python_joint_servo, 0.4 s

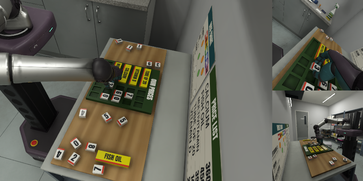R joints 68 85 72 103 -52 54 -73, 453 -22 43, 0 0 -100, 1 100 0, 21, tips 15 30 124, 24 65 125, 6 66 125, -10 43 56, -22 42 51. Torso joints 781. Base. Camera 642 -515 682, -8 61 -79, 97 22 7
arm.servo_j([1.178, 1.489, 1.248, 1.794, -0.903, 0.944, -1.273])
arm.gripper.move(0.021)
arm.move_thumb(0.015, 0.030, 0.124)
arm.move_index(0.024, 0.065, 0.125)
arm.move_middle(0.006, 0.066, 0.125)
arm.move_ring(-0.010, 0.043, 0.056)
arm.move_little(-0.022, 0.042, 0.051)
torso.move(0.781)
base.move(0.000, 0.000, 0.000)

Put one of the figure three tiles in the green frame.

arm.servo_j([1.179, 1.490, 1.248, 1.794, -0.904, 0.944, -1.273])
arm.gripper.move(0.019)
arm.move_thumb(0.015, 0.029, 0.124)
arm.move_index(0.024, 0.066, 0.125)
arm.move_middle(0.006, 0.067, 0.125)
arm.move_ring(-0.011, 0.042, 0.056)
arm.move_little(-0.021, 0.041, 0.051)
